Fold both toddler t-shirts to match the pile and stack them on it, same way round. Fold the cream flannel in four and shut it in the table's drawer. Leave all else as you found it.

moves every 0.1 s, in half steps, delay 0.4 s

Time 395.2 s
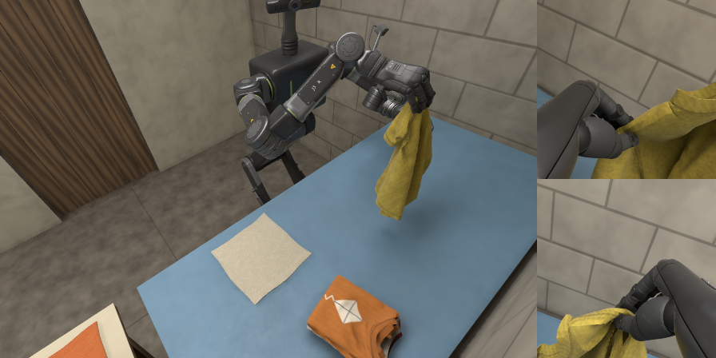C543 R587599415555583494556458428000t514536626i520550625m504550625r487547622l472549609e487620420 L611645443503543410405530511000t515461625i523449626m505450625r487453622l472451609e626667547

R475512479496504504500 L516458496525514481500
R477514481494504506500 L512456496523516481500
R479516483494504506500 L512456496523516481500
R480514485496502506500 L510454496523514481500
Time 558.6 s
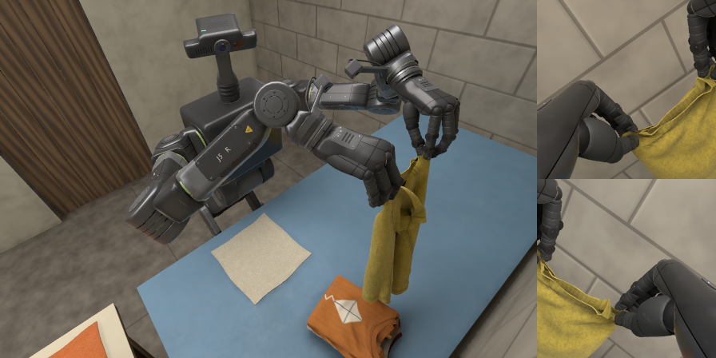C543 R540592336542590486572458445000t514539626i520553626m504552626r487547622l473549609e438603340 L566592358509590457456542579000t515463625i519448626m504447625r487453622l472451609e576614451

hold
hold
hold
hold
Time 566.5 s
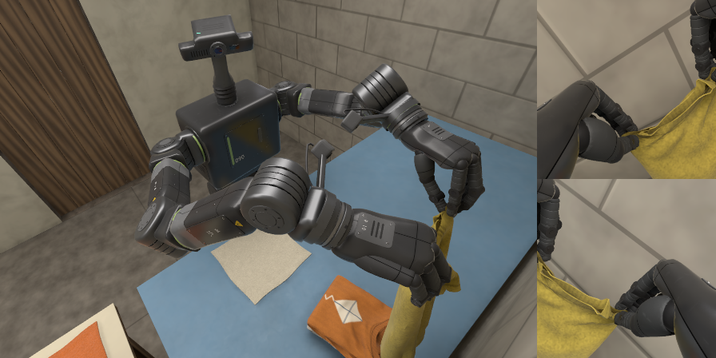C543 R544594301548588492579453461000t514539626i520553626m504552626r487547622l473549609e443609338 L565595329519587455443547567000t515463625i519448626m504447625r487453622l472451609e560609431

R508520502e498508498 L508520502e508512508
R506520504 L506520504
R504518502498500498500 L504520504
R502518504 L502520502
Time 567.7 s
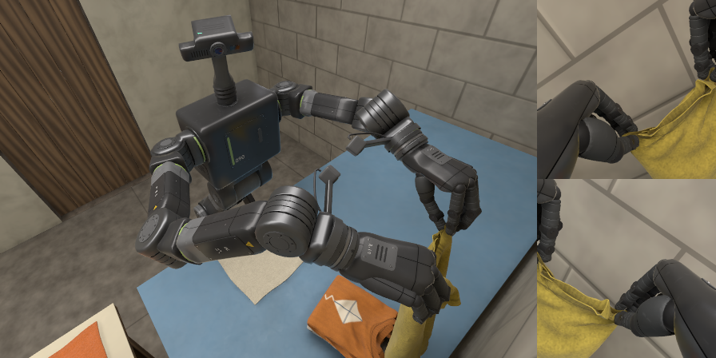C543 R546606301548587492579453461000t514539626i520553626m504552626r487547622l473549609e440616336 L568607329519588456443547568000t515463625i519448626m504447625r487453622l472451609e564617433

R465510531 L465510531
R465510529502500502500 L465512531502500502500
R467512529502500502500 L467514529502500502500e508504510
R467512527502500504500 L467514527504500502500e506504508
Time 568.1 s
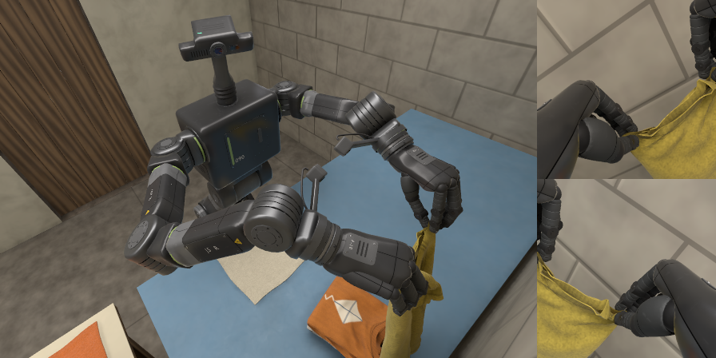C543 R540609306547588492580454461000t514539626i520553626m504552626r487547622l473549609e433619334 L561610334519588457443545568000t515463625i519448626m504447625r487453622l472451609e565620434

R469512527 L469512527504500504500
R469512529502500506500e466502499 L469512527504500504500
R469512529 L469512529504500504500
R469512529502498506500 L467514529504500504500
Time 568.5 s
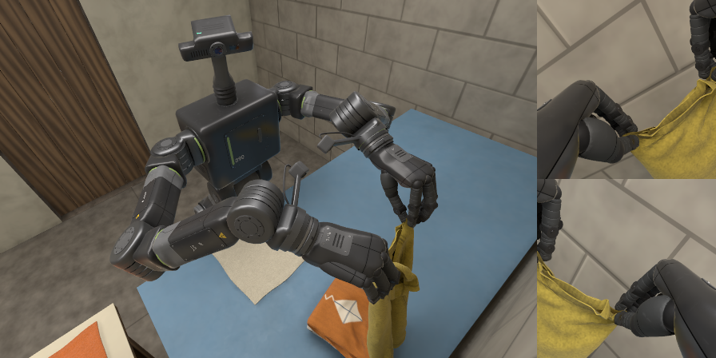C543 R534612311546589493581456461000t514539626i520553626m504552626r487547622l473549609e425622333 L555613338518589458442544569000t515463625i519448626m504447625r487453622l472451609e567621436

R469516527504498506500 L467516529504500504500
R467514527 L467514527504500504500
R467514529502500504500 L467514527504502504500
R469514529502500506500 L467514529504502504500
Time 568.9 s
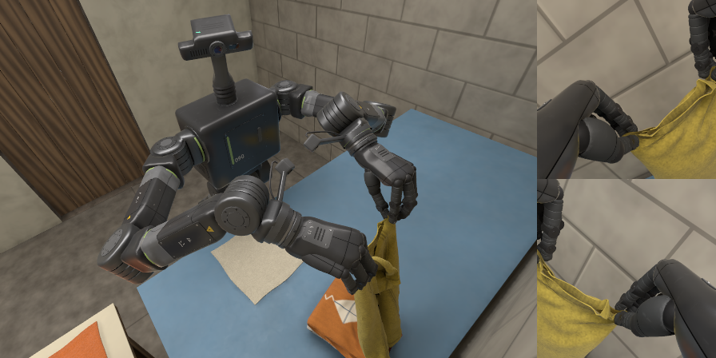C543 R527615316543590494582458460000t514539626i520553626m504552626r487547622l473549609e419622333 L549616343516590460441541570000t515463625i519448626m504447625r487453622l472451609e567622436

R469514529502500506500 L469514529504500502500e502494502
R469516529502500506500e470502503 L469514529504500502500e504482506
R469518527502500506500 L471518529504500504500e504488506
R469516527502500506500 L469516527504500504500e500498500
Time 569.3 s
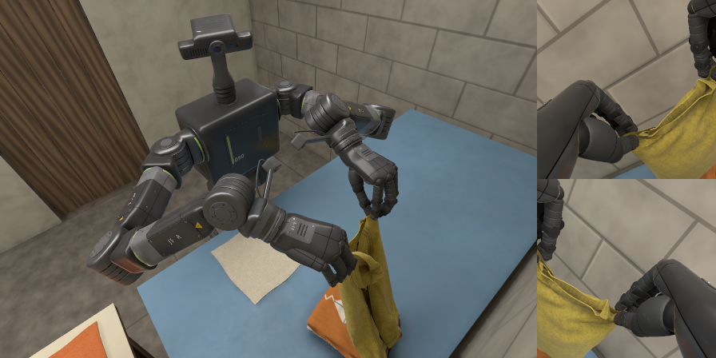C543 R521618321540591496583461460000t514539626i520553626m504552626r487547622l473549609e413624333 L542619348513592462441538571000t515463625i519448626m504447625r487453622l472451609e567624436

R471522527502500506500 L469522527506500504500e498506496
R471520525502500506500 L469520525506500504500e498494498
R471522525504500506500 L471522525506500506500e502486504
R471522527504500506500 L471522527504500504500e502488504
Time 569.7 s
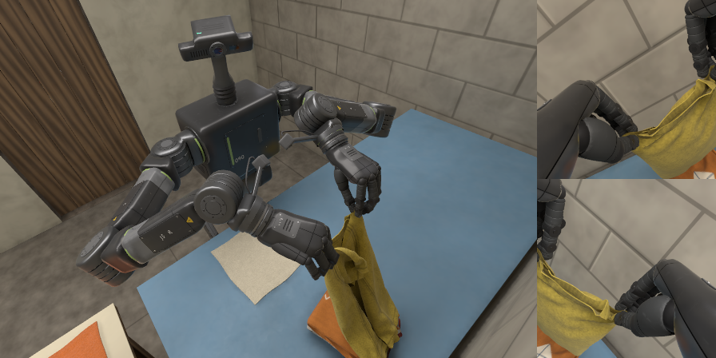C543 R514622326537593497584465459000t514539626i520553626m504552626r487547622l473549609e407625334 L536623354511593464440535572000t515463625i519448626m504447625r487453622l472451609e568622437

R471524527502498506500 L471524527504500504500e502490504
R473524525502498506500 L473524525504500504500e500482504
R473526523502500506500 L473524525506500504500e504476508
R475526523502500506500 L475526523506500506500e500474506
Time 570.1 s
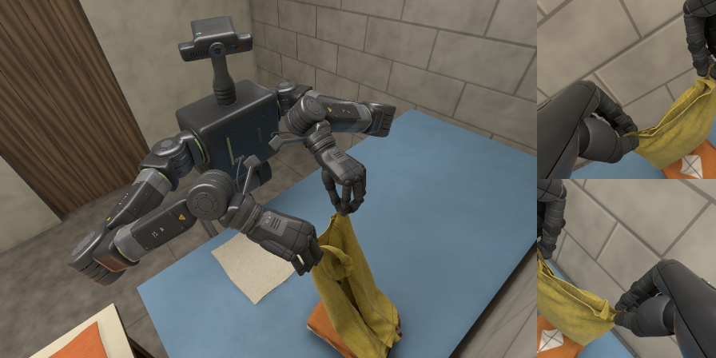C543 R508627331534594499585469458000t514539626i520553626m504552626r487547622l473549609e401626335 L530628358509594468439530573000t515463625i519448626m504447625r487453622l472451609e568621437

R475526523502500506500 L475526523e498486502
R475526523502500506500 L475526523504500504500e496488500
R477526523502500506500 L475528523506500504500e498486500
R477526521502500506500 L477524521506500504500e498484500
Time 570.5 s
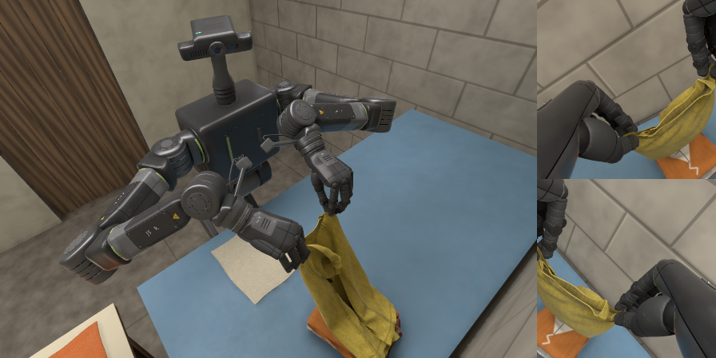C543 R503632335530595501587473458000t514539626i520553626m504552626r487547622l473549609e396627336 L524633363507596471438527574000t515463625i519448626m504447625r487453622l472451609e568617438

R479526521502500506500 L479524521504500504500e494484498
R479526521502500504500 L479526519e496482500
R481526519502500504500 L481526519502500502500e496488498
R481524519 L481526519502500502500
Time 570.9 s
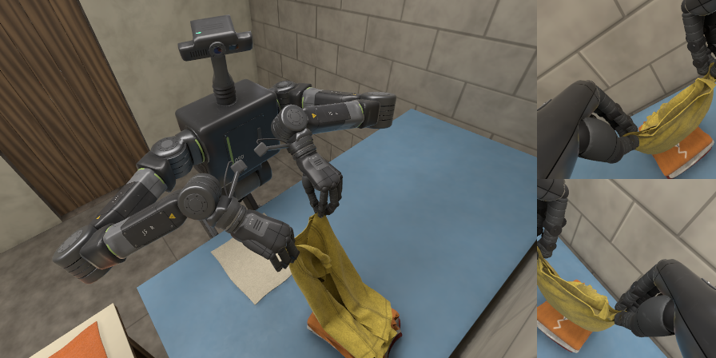C543 R498638339527596502588477458000t514539626i520553626m504552626r487547622l473549609e391628338 L519639367504597474437522575000t515463625i519448626m504447625r487453622l472451609e568614438

R483524517502500502500 L481526519502500502500
R483524517502500502500 L483526517502500502500
R483526517 L482524515502500502500e496496494
R484524514500500504500 L484524514502500502500e492482496
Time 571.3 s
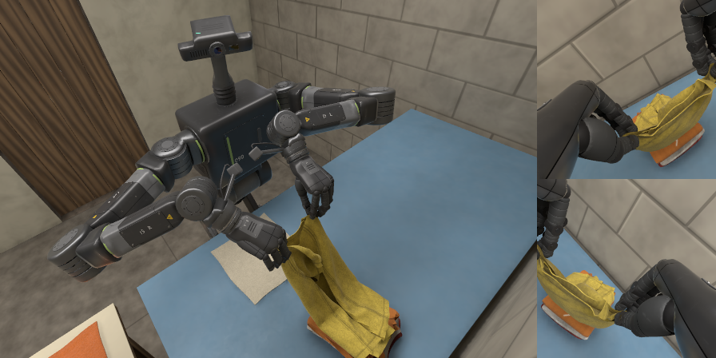C543 R493644342524597504588480457000t514539626i520553626m504552626r487547622l473549609e387629340 L515644370502597476437520575000t515463625i519448626m504447625r487453622l472451609e567612438

R486524514 L484524514502500502500e494486496
R486524514 L487524516
R486522514502498502500 L488522514502500502500
R488520512 L488522512502500502500
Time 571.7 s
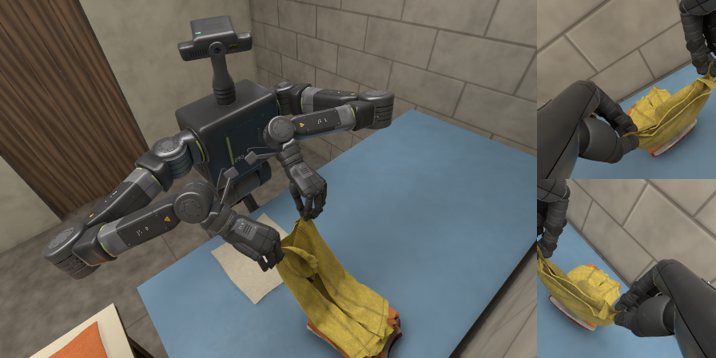C543 R490649345523597505588481457000t514539626i520553626m504552626r487547622l473549609e383630342 L511650373501597477437518575000t515463625i519448626m504447625r487453622l472451609e566612437

R488520510502500502500 L488522512
R490520510500500502500 L490520510502500502500
R490518510500500502500 L490518510
R492518510500500502500 L492516508
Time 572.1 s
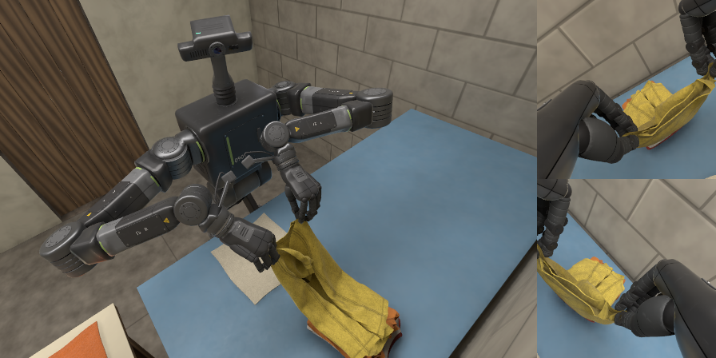C543 R487654348521598506589483457000t514539626i520553626m504552626r487547622l473549609e379631343 L508655375500598479436516575000t515463625i519448626m504447625r487453622l472451609e565613435

R492516508 L492516508
R492514508500500502500 L494516508502500502500
R494512508 L494512508
L496506506
